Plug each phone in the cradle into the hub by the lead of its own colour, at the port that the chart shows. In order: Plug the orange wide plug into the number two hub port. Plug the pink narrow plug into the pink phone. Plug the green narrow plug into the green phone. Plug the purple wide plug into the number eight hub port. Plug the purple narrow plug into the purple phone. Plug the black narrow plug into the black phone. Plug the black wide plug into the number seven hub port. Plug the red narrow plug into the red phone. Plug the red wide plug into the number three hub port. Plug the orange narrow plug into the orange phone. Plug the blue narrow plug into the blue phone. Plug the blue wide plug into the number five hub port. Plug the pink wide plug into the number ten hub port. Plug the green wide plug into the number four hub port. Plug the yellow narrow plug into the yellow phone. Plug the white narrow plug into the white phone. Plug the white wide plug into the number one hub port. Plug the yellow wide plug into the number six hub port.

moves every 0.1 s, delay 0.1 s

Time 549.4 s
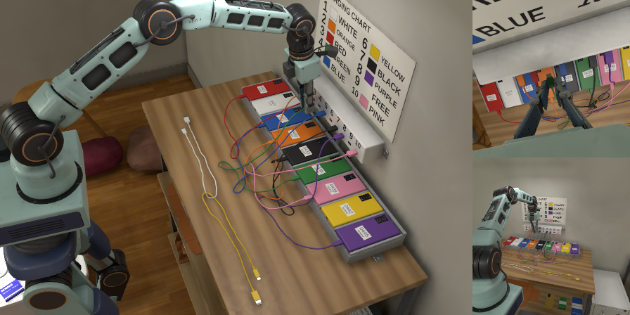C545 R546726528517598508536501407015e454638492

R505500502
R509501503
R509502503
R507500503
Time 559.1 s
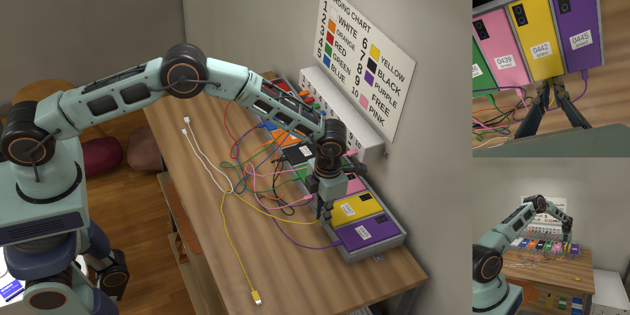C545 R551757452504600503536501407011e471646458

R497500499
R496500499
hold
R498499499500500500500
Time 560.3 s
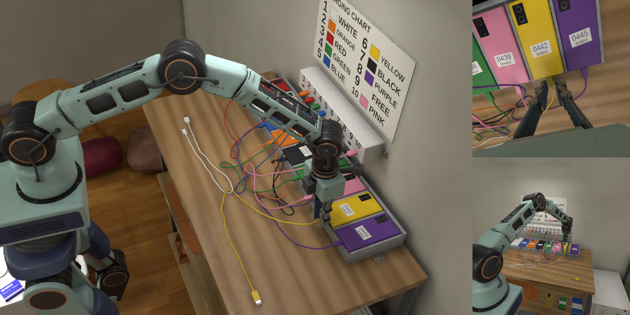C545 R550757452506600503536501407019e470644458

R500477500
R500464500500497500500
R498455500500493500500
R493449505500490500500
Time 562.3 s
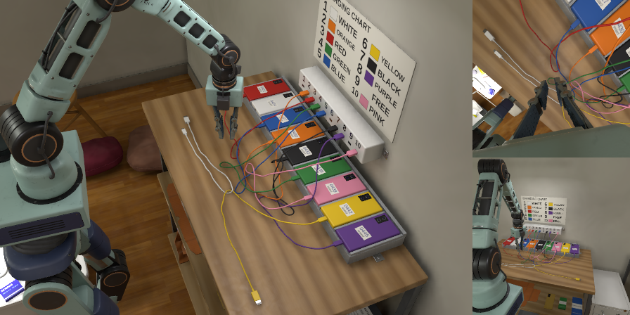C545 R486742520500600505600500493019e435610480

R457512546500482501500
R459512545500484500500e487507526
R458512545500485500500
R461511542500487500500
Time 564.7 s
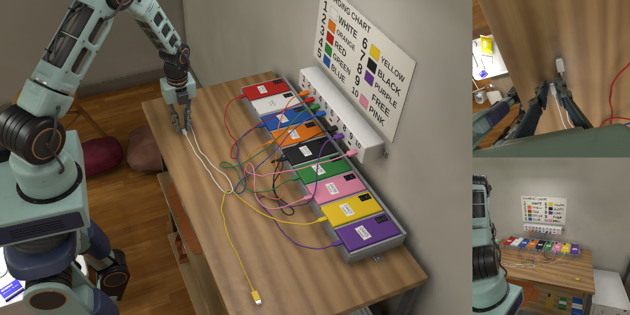C545 R451766551498600503593500538019e429624505

R503500491
hold
hold
hold
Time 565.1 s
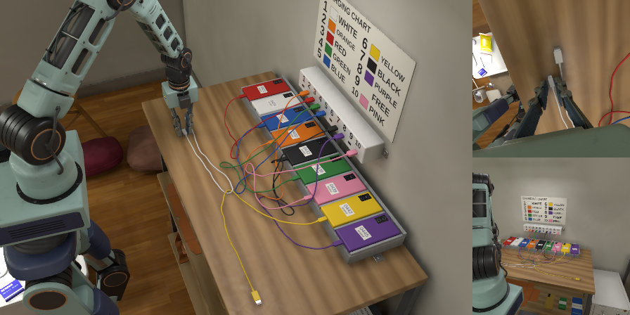C545 R453766547498600503593500538019e430622503

R500500501500500500481
hold
hold
hold
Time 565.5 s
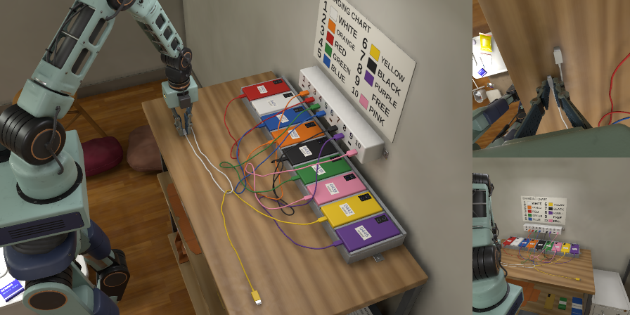C545 R453766547498600503593500538011e430622503

hold
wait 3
R501488500500501500500
R503475500500504500500
R510465502500513500500
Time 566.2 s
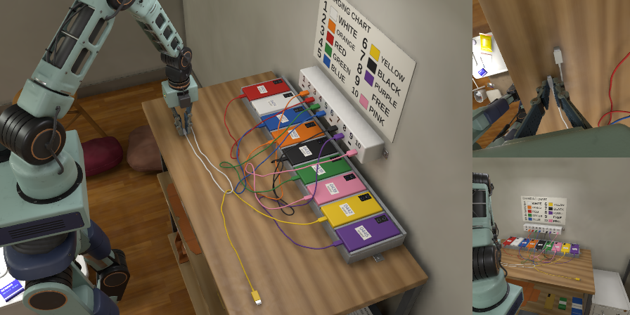C545 R453764548499600503593500537011e430621502

R521461505500524500500e487484492
R533466509500534501500e492493498
R541474511501539501500
R544480511501541500500
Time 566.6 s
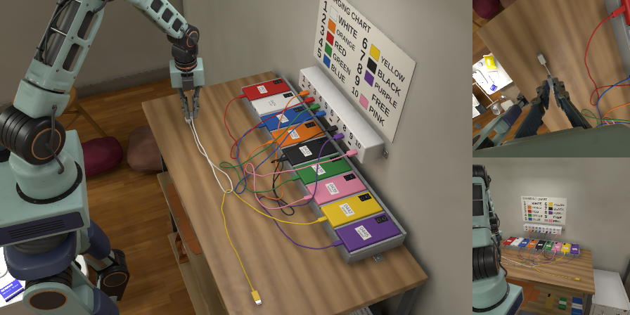C545 R462748550500600504600500504011e425615499

R544484510501542499500
R544489511501542499500
R544496512501541499500
R539514511501540499500
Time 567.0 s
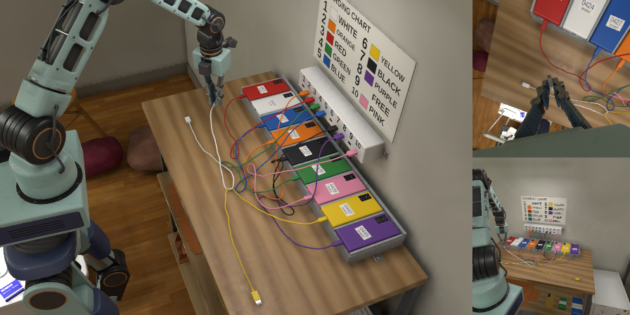C545 R481741554502600504583501444011e428620503

R531531510501536498500
R524536509501527498500
R519530507501518498500
R517519505501509499500
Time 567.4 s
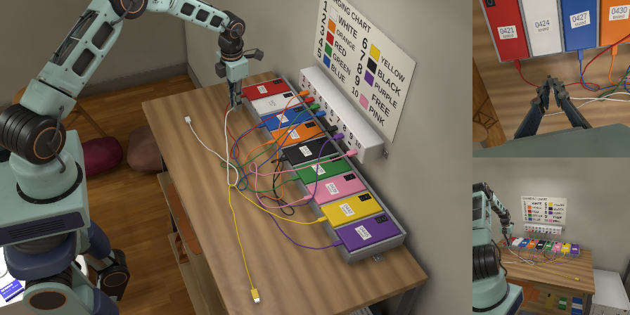C545 R496751559505600503543500410011e433635511

R516509505
R509502504
hold
R500500500
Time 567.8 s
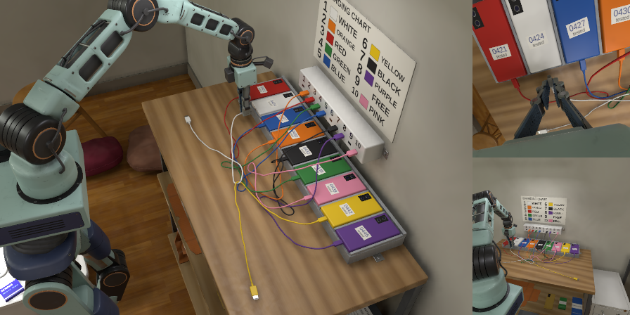C545 R502757561505600503535501407011e437643513

hold
hold
hold
R504500502
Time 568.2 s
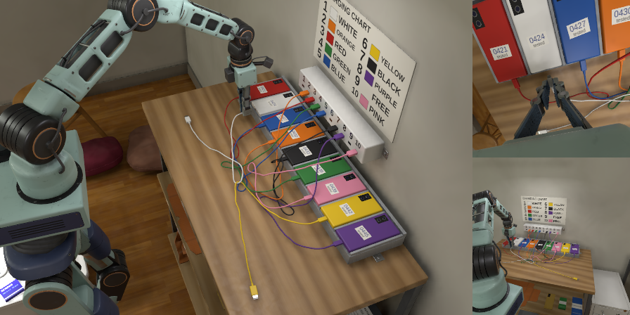C545 R502757561506600503536501407011e437643513

R508500504
R509501504
R508500504
R507500503
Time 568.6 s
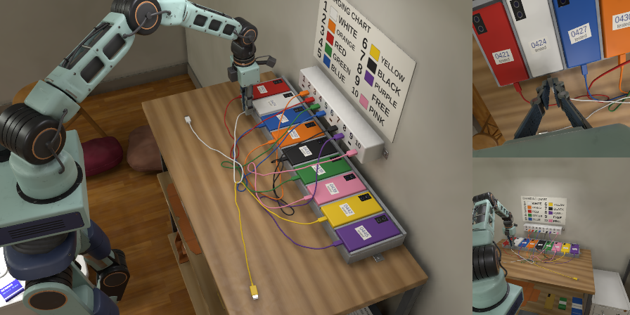C545 R504757562506600503536501407011e439646513

R507499503501499499500
R508499503
R508499503
hold
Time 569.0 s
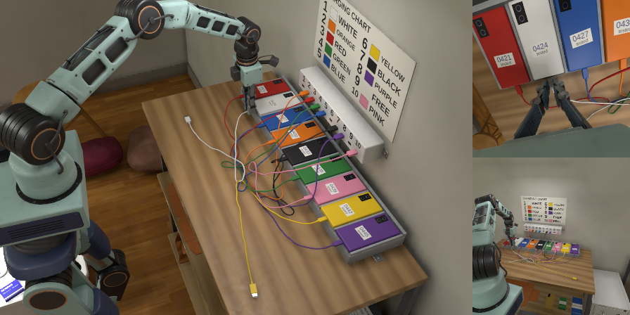C545 R506757563505600503537501407011e441648513

hold
R500500500
R496500499
R495499498
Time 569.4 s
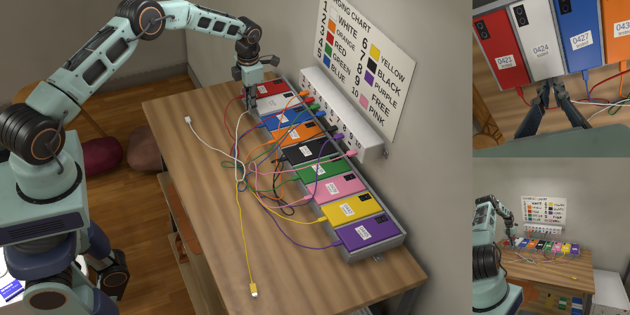C545 R507757563506600503537501407011e441648513

hold
hold
R497499499499500501510
R497499499499500501508
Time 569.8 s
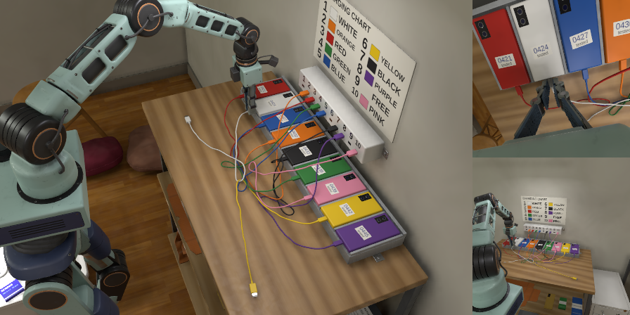C545 R506757563507600504537501407011e440646513

hold
hold
R500499500
R500490500
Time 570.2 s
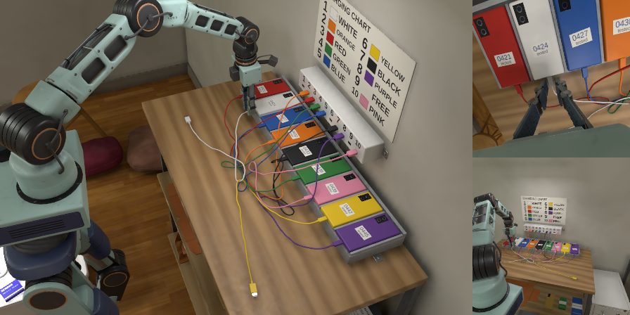C545 R505757563506600503537501407019e439646513

R500478500500499500505
R500467500501493499500
R498458500501485498500e491472491
R493452499501476498500e488466488
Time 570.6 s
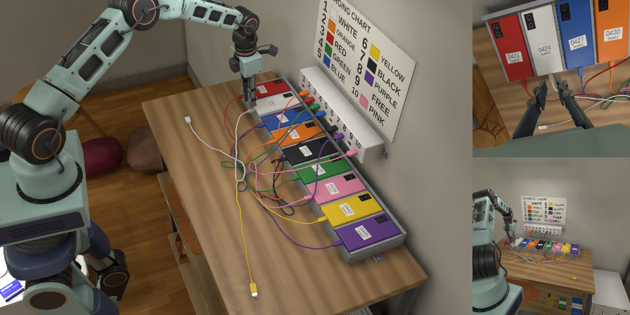C545 R506748563506600504541501409024e438641511

R484453501501470498500e486463483
R470474503501466498500e485466483
R458499504502464498500e485472486
R453517505502464498500
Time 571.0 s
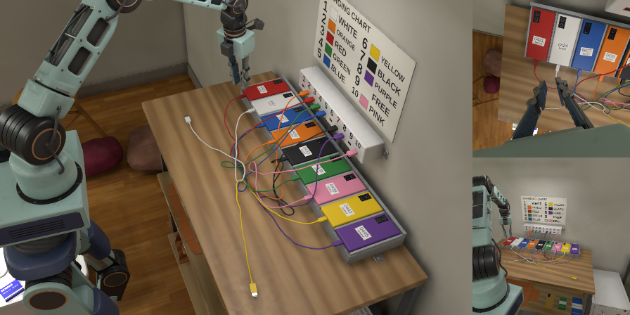C545 R496731564507599510579501439024e432625505

R454523504502464499500
R454526504503464500500
R454527505503465500500
R455526504503469500500
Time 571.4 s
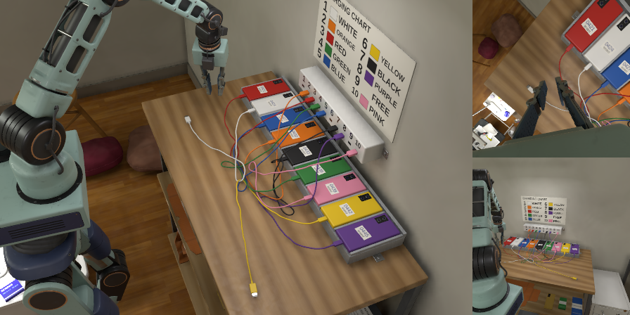C545 R475741566502598518599500490024e429619500

R459523504502474501500
R465520503502481501500
R472517503501487501500
R479514502501492501500
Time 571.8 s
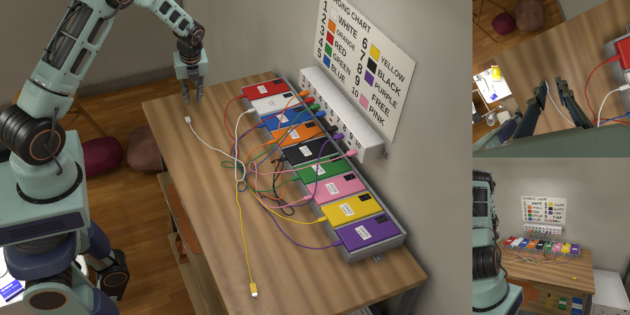C545 R458751567495598520597500525024e431619499

R487511501
R494506500
R498501500500500500500
R500500500
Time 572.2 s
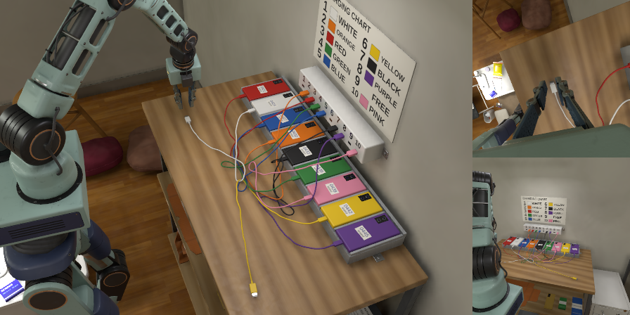C545 R453754568494598521596500529024e431621501

hold
R501502498
R503514488499498500500
R505526479498496500500
R504527484
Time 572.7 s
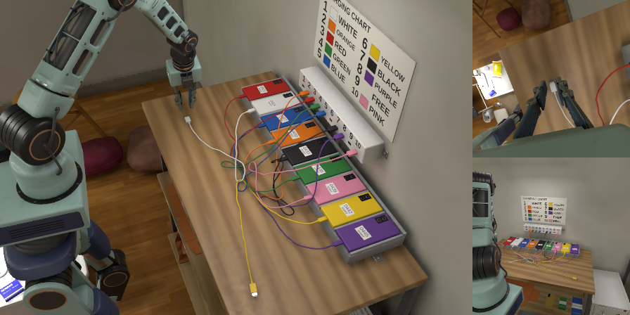C545 R454757566493598520595500531024e432622501

R501519495
R500510500
hold
hold
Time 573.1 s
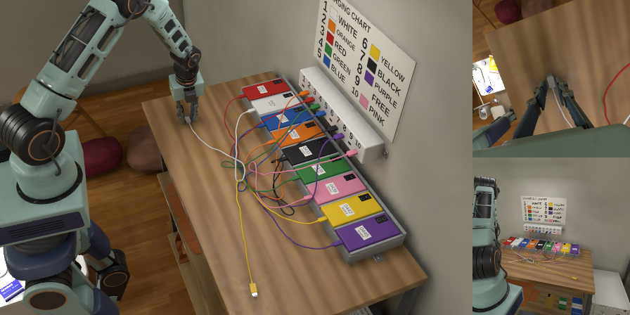C545 R455765561493598519594501533024e437626501

R500500500500500500476
hold
hold
hold
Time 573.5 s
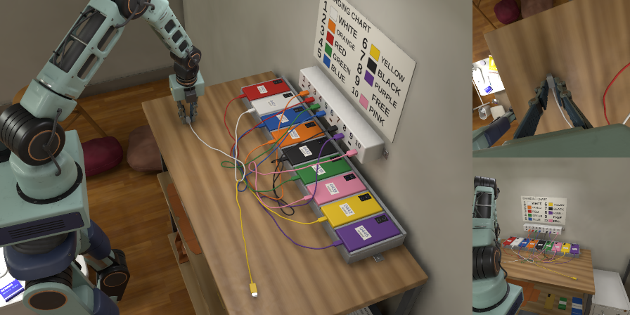C545 R455765561493598519594501533015e437626502

hold
hold
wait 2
R500489500
R501477500500502500500
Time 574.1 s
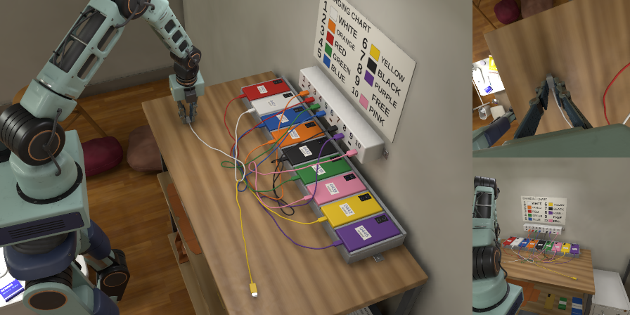C545 R455765561493598519594501533015e437626502

R508466498500507500500
R518461496500512501500
R532461493500519501500
R545464491501525500500e493486489
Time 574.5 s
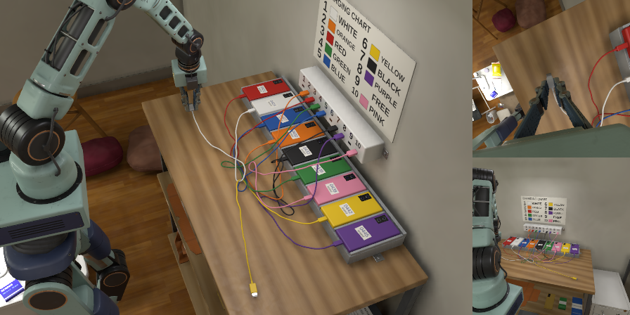C545 R461750560495598520598501519015e433618496

R551469490501529500500e495492494
R554472489500532500500
R556472488500534500500
R556472488501535499500
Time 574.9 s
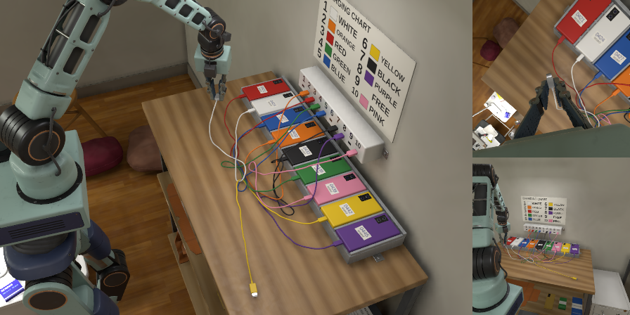C545 R483736556504598521597501474015e431614493

R556473488501535499500
R556472489500534499500
R554473489500532499500
R553476489500530498500
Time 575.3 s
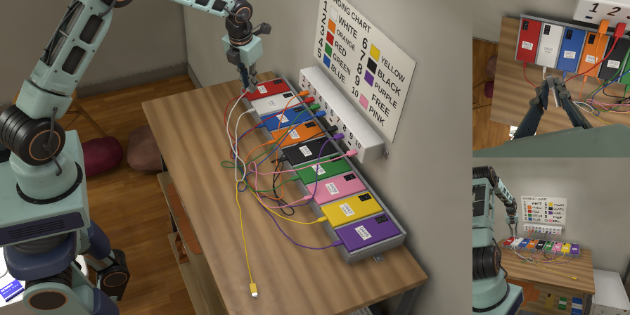C545 R505726551513598517575502434015e432616495

R549489493501526498500
R542504498501521499500
R532515503500514499500
R525519506500509499500
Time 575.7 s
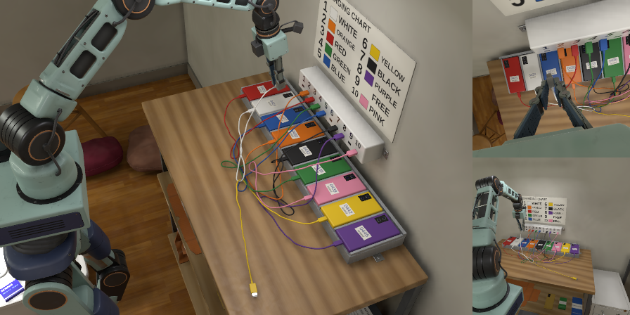C545 R528721548520598510541501409015e439626499

R520513507
R516505507
R509501504
hold
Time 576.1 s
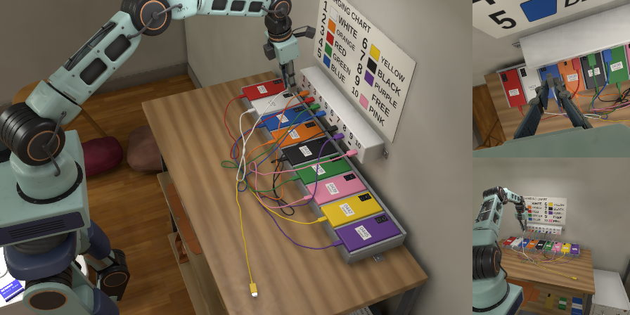C545 R535726551521597509536501407015e446638502

hold
hold
hold
R504500502
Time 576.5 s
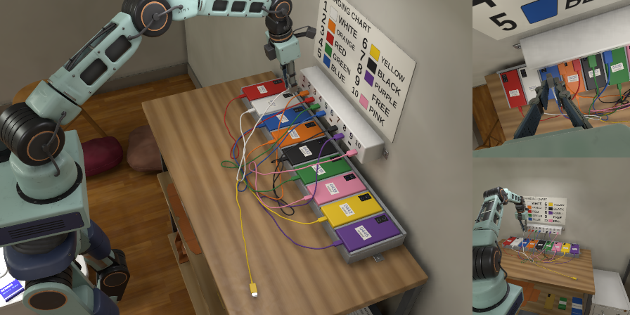C545 R536726551521597509536501407015e447639502

R508499504
R510500504
R508501503
R507500503
